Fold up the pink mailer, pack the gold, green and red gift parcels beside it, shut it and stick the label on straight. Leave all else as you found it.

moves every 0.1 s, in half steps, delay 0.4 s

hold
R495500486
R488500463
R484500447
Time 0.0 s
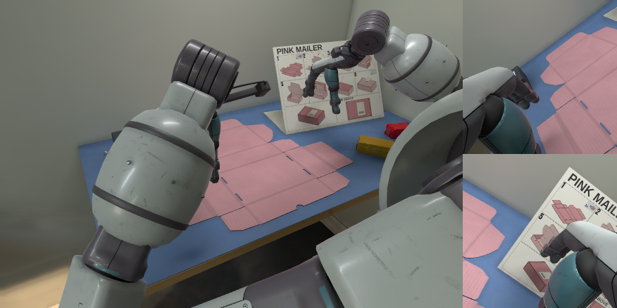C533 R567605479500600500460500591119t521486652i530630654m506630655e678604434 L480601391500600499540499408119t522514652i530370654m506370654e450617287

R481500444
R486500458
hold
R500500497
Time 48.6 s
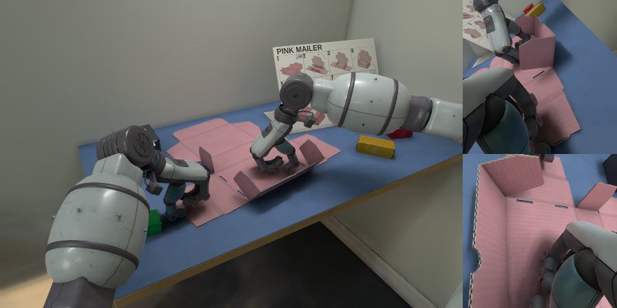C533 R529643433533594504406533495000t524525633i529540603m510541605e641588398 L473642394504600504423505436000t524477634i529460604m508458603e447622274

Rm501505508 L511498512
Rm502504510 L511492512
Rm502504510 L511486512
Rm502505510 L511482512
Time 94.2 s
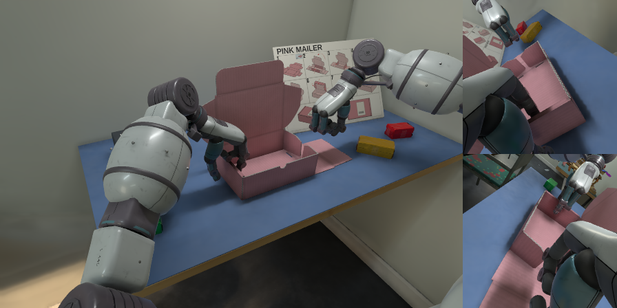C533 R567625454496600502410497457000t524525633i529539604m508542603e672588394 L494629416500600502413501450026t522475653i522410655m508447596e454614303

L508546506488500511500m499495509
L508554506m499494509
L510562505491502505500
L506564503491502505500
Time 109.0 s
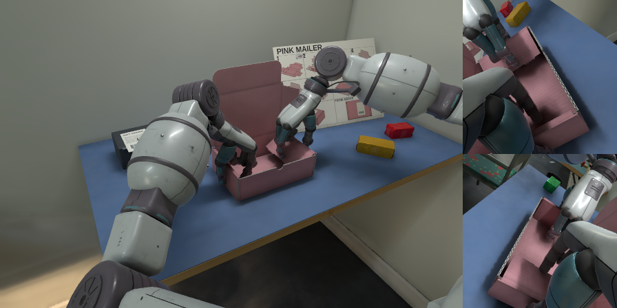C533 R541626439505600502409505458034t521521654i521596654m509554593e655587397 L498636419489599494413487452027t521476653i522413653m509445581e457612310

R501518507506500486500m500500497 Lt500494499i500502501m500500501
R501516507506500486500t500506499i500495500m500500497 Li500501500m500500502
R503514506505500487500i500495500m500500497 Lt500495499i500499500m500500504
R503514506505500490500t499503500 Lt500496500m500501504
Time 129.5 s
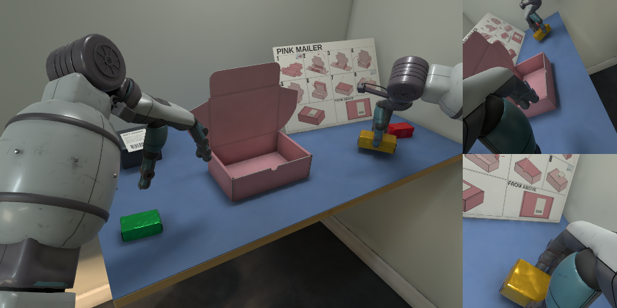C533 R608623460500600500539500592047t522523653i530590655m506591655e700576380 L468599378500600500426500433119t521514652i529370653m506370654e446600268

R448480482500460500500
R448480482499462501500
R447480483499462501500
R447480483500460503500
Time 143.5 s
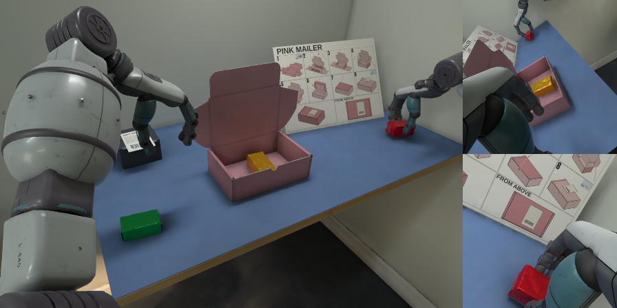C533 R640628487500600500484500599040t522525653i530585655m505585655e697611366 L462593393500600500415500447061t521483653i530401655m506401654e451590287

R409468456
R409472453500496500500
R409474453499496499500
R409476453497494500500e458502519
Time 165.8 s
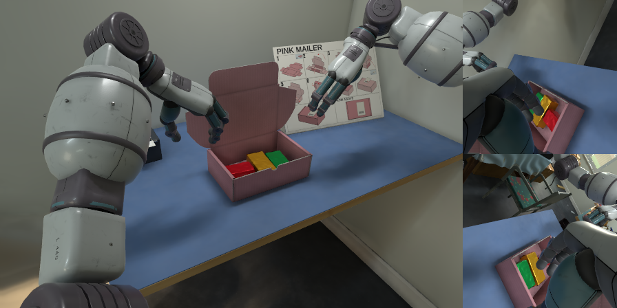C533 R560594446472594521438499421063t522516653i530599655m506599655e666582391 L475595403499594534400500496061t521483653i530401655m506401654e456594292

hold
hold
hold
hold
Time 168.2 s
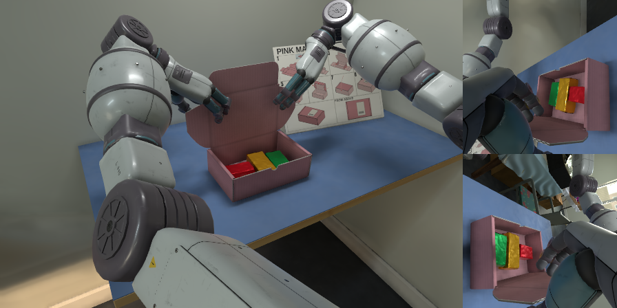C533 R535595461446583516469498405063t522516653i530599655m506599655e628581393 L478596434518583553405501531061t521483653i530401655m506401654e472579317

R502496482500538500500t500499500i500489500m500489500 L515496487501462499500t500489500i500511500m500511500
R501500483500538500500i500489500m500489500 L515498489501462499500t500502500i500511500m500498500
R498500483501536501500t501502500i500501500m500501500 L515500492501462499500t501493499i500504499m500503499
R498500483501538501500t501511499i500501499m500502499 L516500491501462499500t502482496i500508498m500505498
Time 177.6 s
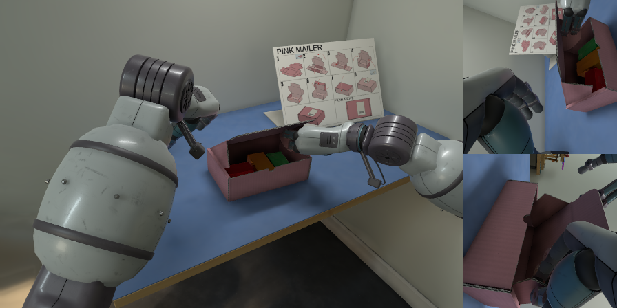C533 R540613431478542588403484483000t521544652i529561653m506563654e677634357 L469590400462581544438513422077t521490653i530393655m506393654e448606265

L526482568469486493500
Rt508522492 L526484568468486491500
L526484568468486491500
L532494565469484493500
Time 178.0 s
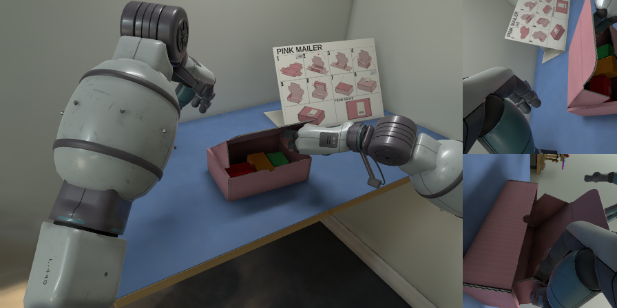C533 R540613431478542588403484483000t521544652i529561653m506563654e677634357 L471585410469593521447501415103t522504653i530380655m506380655e453594288

L541506560472482496500
L553526552472482499500e565440565
L559540547473480500500e564444558
L560548543472478501500
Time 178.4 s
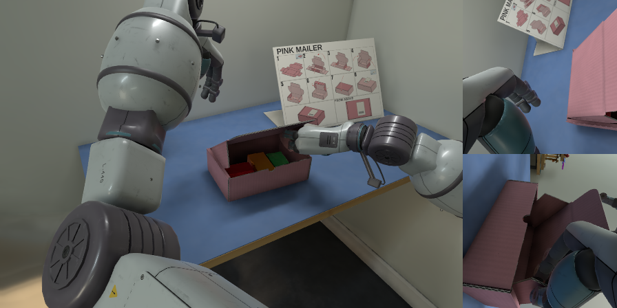C533 R540613431478542588403484483000t521544652i529561653m506563654e677634357 L477581423475597494455483412106t521505653i530379655m506379654e465579310

L560548543473478500500
L556542538476482500500
L549538534479484500500e598448549
L540532526484486501500e593446543
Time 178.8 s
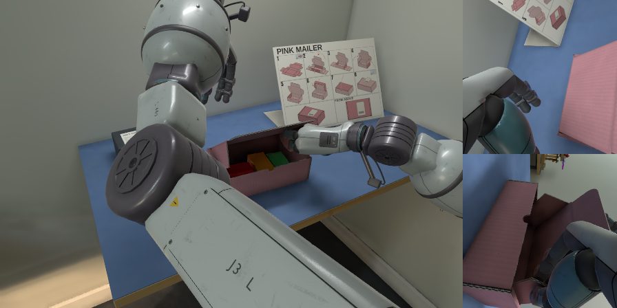C533 R540613431478542588403484483000t521544652i529561653m506563654e677634357 L487585434480593469467464413106t521505653i530379655m506379654e480565326

L520516517493492501500e558466523
hold
L496504501
hold
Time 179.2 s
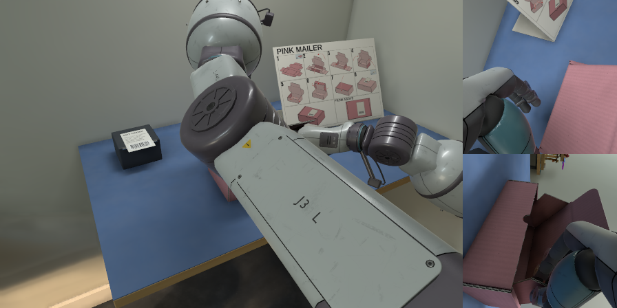C533 R540613431478542588403484483000t521544652i529561653m506563654e677634357 L500594440487585449479447418106t521505653i530379655m506379654e501555338

L500502500500500500500
hold
L500522503500502500500
L497558506503506500500e485520498
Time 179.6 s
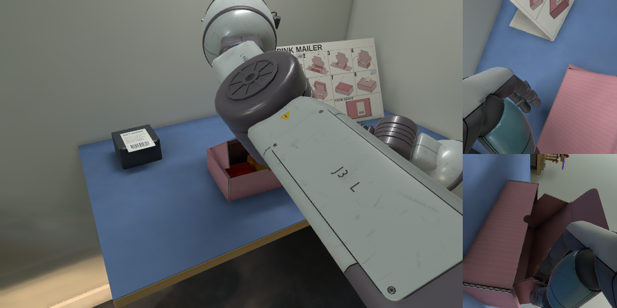C533 R539613431478542588403484483000t521544652i529561653m506563653e677633357 L502595442488583445482444419106t521505653i530379655m506379654e509550341

L497582506503508500500e476528492
L496584504504510499500e476532492
L503572503504514496500e478528490
L510554496503518497500e472524487
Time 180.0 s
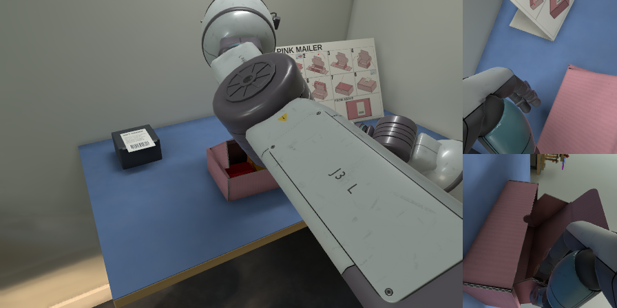C533 R540613431478542588403484483000t521544652i529561653m506563654e677633357 L502598442487583446481444419106t521505653i530379655m506379654e508552341

L510534493503516500500
L503514497
L501504501501502499500
hold
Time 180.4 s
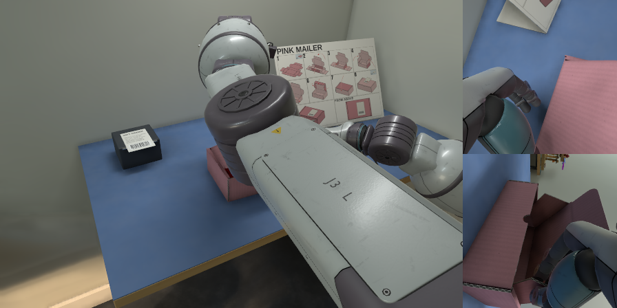C533 R540613431478542588403484483000t521544652i529561653m506563654e677633357 L502613443484584449475446420106t521505653i530379655m506379654e505557340

hold
hold
hold
Lt500499500
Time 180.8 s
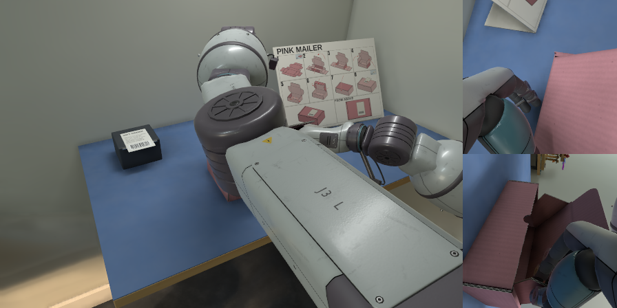C533 R540614431478542588403484483000t522544652i529561653m506563654e677634357 L503618443480585451469447421106t521505653i530379655m506379654e502559338

L501500501
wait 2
Rt508521492i499486493m500495497
Rt506515495i500490495m500496498
Rt502504499i501497499m500499500
Rt500499500i501501500m500501500
hold
Ri500502500m500501500
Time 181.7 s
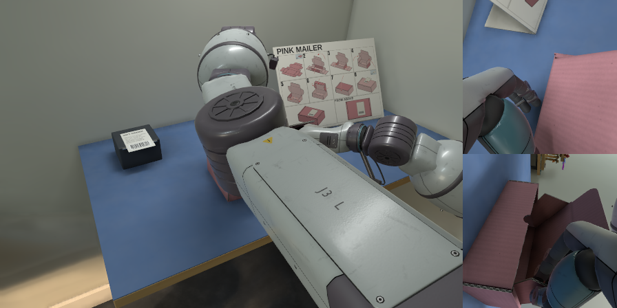C533 R540614431478542588403484483000t521544652i528561653m506563653e677634357 L504618443480585451469447421105t521505653i530379655m506379654e502560338

Rt501500499m500501500
Rt501498499i500504500m500504500
Rt501494500i500511501m500511500
Rt501490501i500515502m500515501 Lt501500500
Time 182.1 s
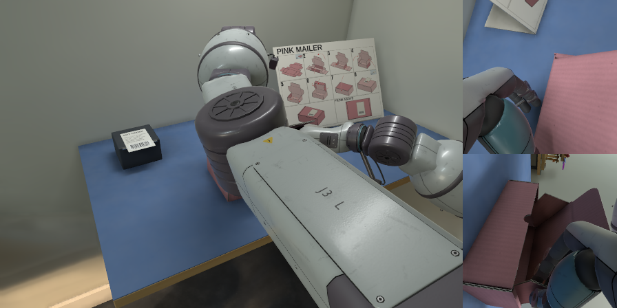C533 R540614431478543588403484483002t521541653i529562653m506564653e677634357 L504618443480585451469447421106t521505653i530379655m506379654e502560338

Rt501489501i500514502m500510501
Rt501491501m500510501
Rt500498500i500504500m500508500
R502496493t500503500
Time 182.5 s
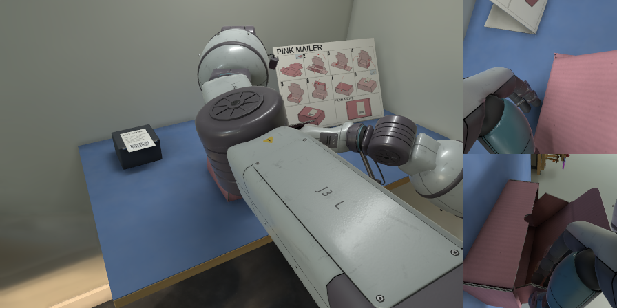C533 R540614431478543588403484483014t521536652i530570653m506571653e677634357 L504618443480585451469447421106t521505653i530379655m506379654e502559338

R509484468t500506500m500504501 Lt501499501
R516470443
R522466435t499504500m500498500
R530470446m500496500
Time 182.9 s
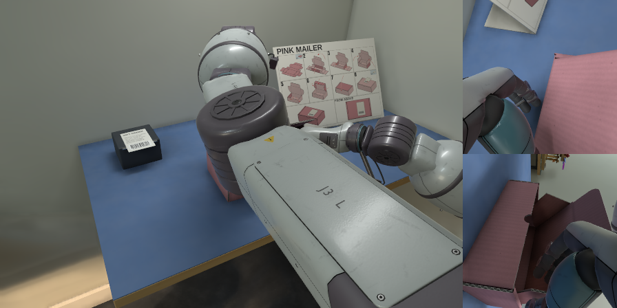C533 R540614431478543588403484483034t522528653i530581655m506584654e677634357 L504617443480585451469447421106t521506653i530379655m506379654e502559339

R555478486
R580486522m500498500
R593490540e596450486 Lt501499500
R583490538e586450484 L500502500
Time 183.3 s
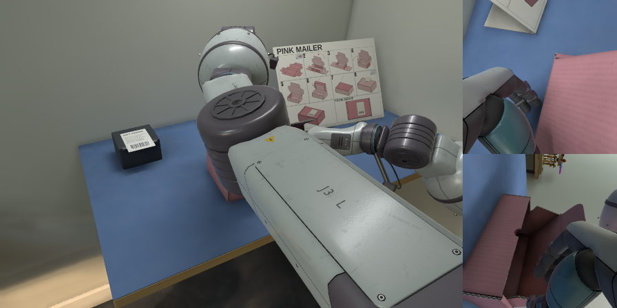C533 R544607419478542588403484483029t521534653i530582655m506584655e682634355 L504617443480585451469447421105t521505654i530379655m506379654e502559339

R549494521e551468491
R515498508e517488498
Lt502499500
hold
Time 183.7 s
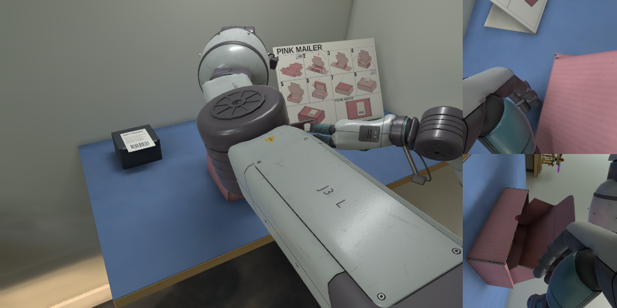C533 R562605425478543588403484483028t521534653i530582655m506582655e700624352 L504618443480585451469447421106t521505653i530379655m506379654e502559339

R500498497497500497500t500502500i500498500m500498500
R509490489488498489500t500505500i500495500m500495500 L501502499503500497500
R515482481477494480500m500495500 L502502496506500497500
R518478478470492476500t500505500i500495500m500495500 L500502494506500497500t502498500
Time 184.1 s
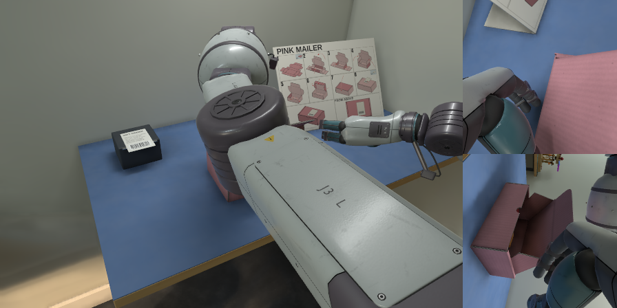C533 R564604426478543588403484483028t521534653i530582655m506582655e702622352 L503618443480585451469447421106t522505653i530379655m506379654e502559339

R518478478469492474500t500504500i500495500m500495500 L499502496506500497500
R518478478469492474500t500504500i500495500m500495500 L500504497
R518478478469492474500t500504500i500495500m500494500 L502504496504500499500
R518478478469492474500t500504500i500495500m500494500 L500504494506500497500
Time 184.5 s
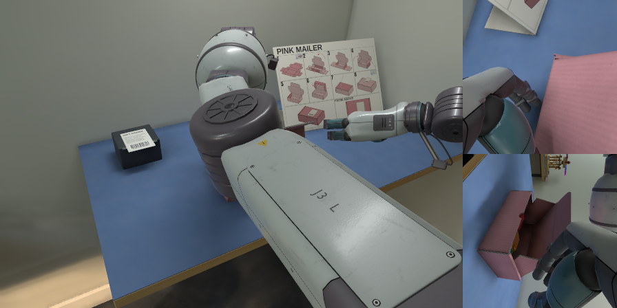C533 R567602422481557580402493481017t521539653i530577655m506577655e704612360 L504618442481586453468449420106t521505653i530379655m506379654e498560337

R514480477467492476500t500505500i500495500m500494500 L500504494506500497500t502498501
R500482476467492476500t500505500i500494500m500495500 L500506494507500496500
R480486475469494477500t500505500 L500506494510498496500t502499501
R443494470467498481500t500505500 L499508496512496495500
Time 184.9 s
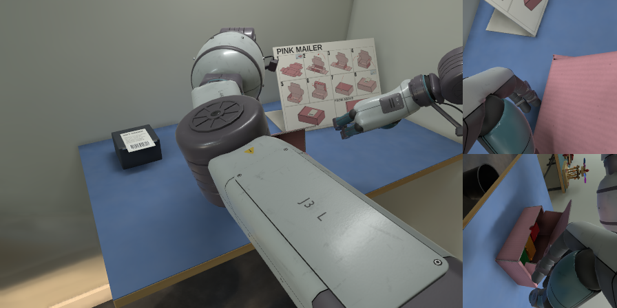C533 R571598417489575565403507475006t521544653i530570655m506570655e701600369 L504618442482588455467452419106t521505653i530379655m506379654e494562335

R415502469467500484500t500504499i500496499m500498499 L497508494513496494500
R402510467469500487500t501511496i500492497m500496498 L499510493516496494500
R405520470476500489500t501509497i500493497m500497498 L499510493516496494500t503498500
R414536470487500495500t501505498i500496498m500499499 L500508494515498492500
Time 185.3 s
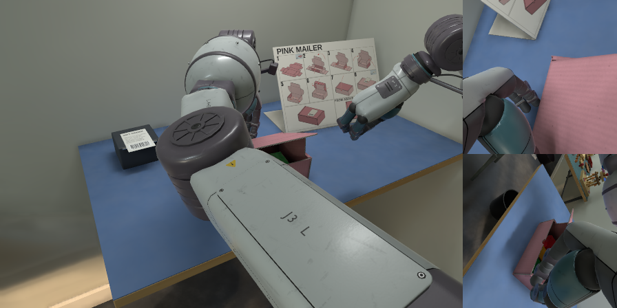C533 R567596410499589546406515469000t521549654i530566655m506565655e687597379 L505619441484590460467457416105t521505653i530379655m506379654e488565331

R419552473t500502499i500497499m500501500 L500508494513498494500
R423562475i500498499 L502510493513498494500t501498501
R429562478t500502499 L502508496512498495500
R457564485 L500506497509498498500
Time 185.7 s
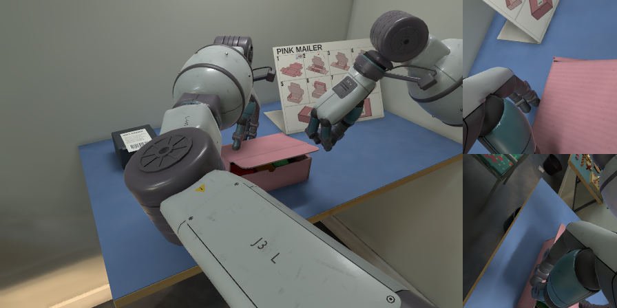C533 R550599403506595531408517466000t521551653i530565655m506562653e667598385 L505620440488594468467466412106t522505653i530379655m506379654e482569326

R485564492
R503564492 Lt501499500
R508564488 L501500501501500499500t499501500
R508566488500500500500t501507498i499494498m500499500 L500500500t499501499
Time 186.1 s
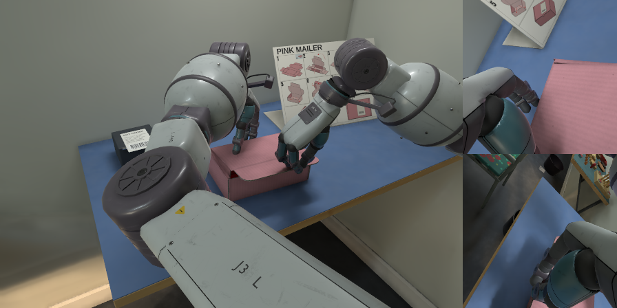C533 R534612398506595530408517466000t521550653i530565655m506563654e654605384 L505621440491596475467474409105t522505654i530379655m506379654e476573321

R505562493t502517494i499488495m500497499 Lt498501499
R503542497t503525490i499483493m500496499
hold
Rm501495498
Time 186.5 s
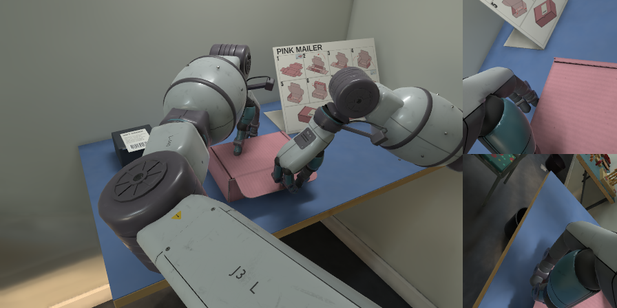C533 R534625396506595531407516466000t521550652i530565654m506561652e656611381 L505622440491597477467475409105t523504654i530379655m506379654e475574320

hold
Rt503518492i498487494m501497498 Lt500499501
Rt502511496i498492497m500499500
R495492513t500504498i499497499m499501501 L498498504491502502500
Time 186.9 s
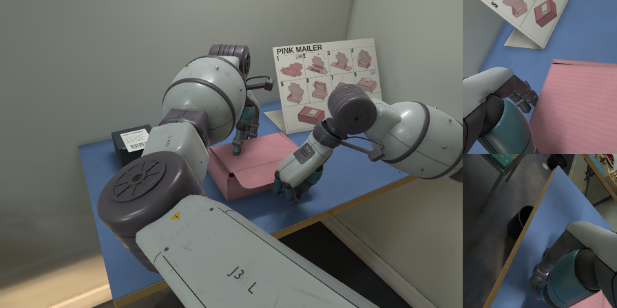C533 R535632395506595530408517466000t521553652i531563654m506561653e658615378 L505622440492597477467475409106t521506653i530379655m506379654e475574320

R487480528501500501500t500499500i499500500m499503502 L498492510478504509500
R484468539504500502500i500499500m499502501 L499486514471506513500
R487458539506500503500 L499488514470508514500
R487450533501500501500 L499490511475508512500
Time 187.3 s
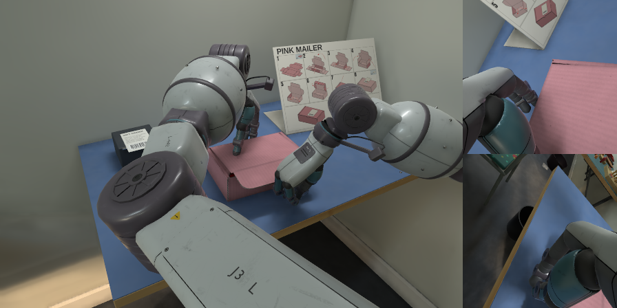C533 R535632395506595530408517466000t521553652i531564655m506561653e658615378 L505622440491597476467475409106t522505654i530379655m506379654e475574320

R489444526494500497500i500499499 L500492506483506508500t500496501i500504501m500502500
R489446526485502492500m501500500 L500494503490504507500t500492501i500507501m500503500
R486454526476502489500 L499498501496504504500
R486464532469502487500 Lm500502500
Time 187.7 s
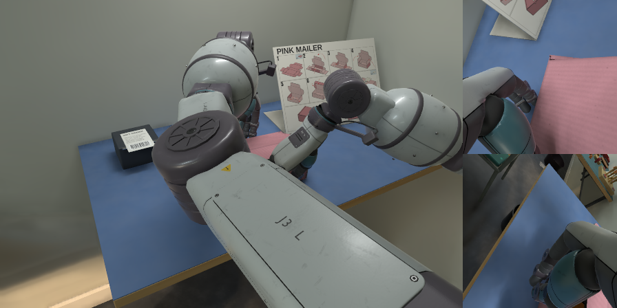C533 R532624403504594533407516466000t520550652i531565655m505563654e655611381 L504619442483589458466454418107t521505654i530377654m506379654e489565331

R485472538465502486500i500498500 L499506499501500499500t502495501i501506501
R489484532472502487500 Lt503499500i502505501
R493500520483504491500 Lt503501500i502505501m500499500
Ri499498499 Lt502502500i502504501
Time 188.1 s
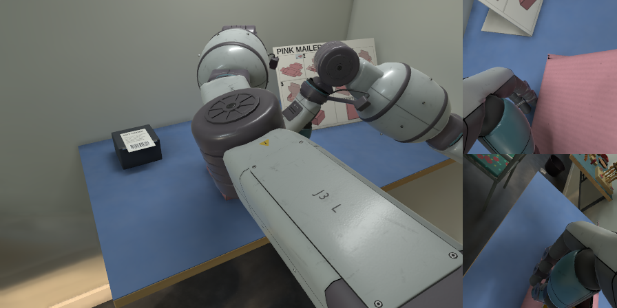C533 R529612408510598519409517463000t521550652i531565655m506563654e643602386 L504617442478585452465448422102t519501654i528377654m506382654e501560338

Lt501502500
Lt501502500i501503501m500499500
R508504479506504500500t501502499 L499504499501502499500
R521496440518506505500 L499504499503502497500t500502500i501503501m500499500
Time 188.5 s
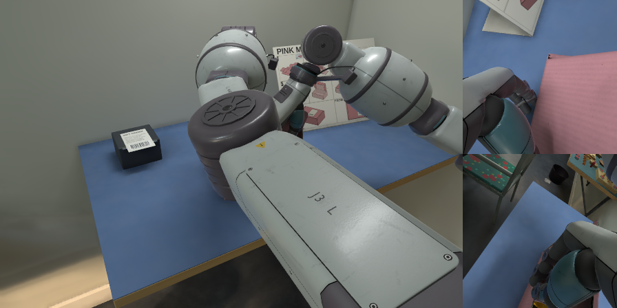C533 R528609411514599509410516460000t520550652i531565655m506563654e638599388 L504617442479586453465449421101t521501654i528377654m506382654e500560337

R530486411526506508500 L499504499507500496500
R535478401529504511500 L499506493512496495500t500498500
R529472422521502508500 L498510489519494491500t500494501i501503501
R516464458508500503500 L499516487526494487500t500493501i501504501m500502500
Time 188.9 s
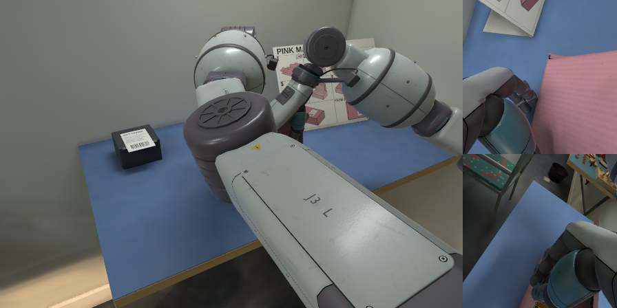C533 R529609408513598513409517462000t520550652i530565655m506563654e639599387 L504617442479586454465450421105t522505654i529378654m506381654e498561337

R497478503 L499516487528494486500e414544438
R484510536t501502500e491490505 L499516490525496488500m500501500
R482538549499500499500 L502512493517500492500t501497500i500502500
R485556543 Lt500499500i500501500
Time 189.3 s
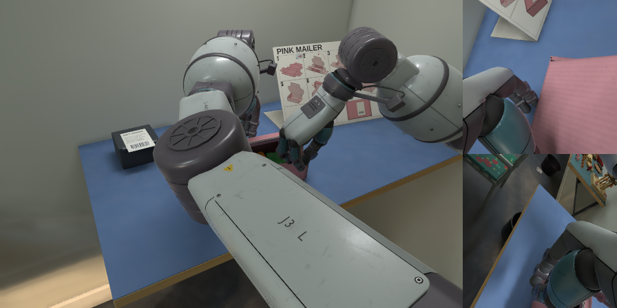C533 R535603391506595531407516468000t520550652i530564655m506563654e651603385 L504618441484592463466460415104t521504654i529380655m506381654e489565332

R490564528 Lm500499500
R495566513 Lt501500500i501500500
R501564499 Lt500501500
R503562494t501512496i499492497m500496498 Lt500503499i501499500m500497500
